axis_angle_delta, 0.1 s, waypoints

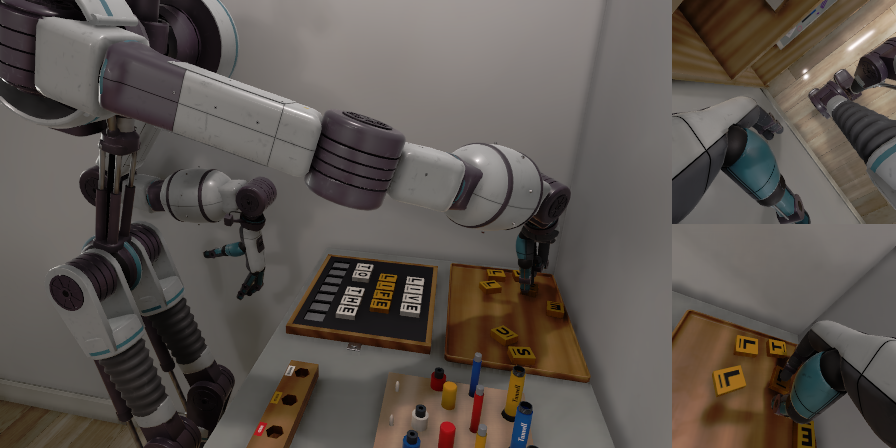R 817 189 866, 1 -6 -100, 38 92 -5, 12, tips 22 35 153, 23 81 155, 9 54 93. L 62 233 768, -77 10 -63, -63 -2 78, 119, tips 21 14 152, 30 -130 154, 6 -130 154. Base. Camera 603 -848 1374, -20 91 -36, 98 22 1

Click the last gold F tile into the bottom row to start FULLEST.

right position: 1.5 1.4 0.6; rotation: 0.56 0.31 0.77 6.7; gripper: 1.3; thumb: 0.0 0.0 0.0; index: 0.0 0.0 0.0; middle: -0.1 0.0 0.0
left position: -0.1 0.0 0.0; rotation: 0.21 -0.95 -0.22 0.4; thumb: 0.0 0.0 0.0; middle: 0.0 0.0 0.0
base: 0.0 0.0 0.0
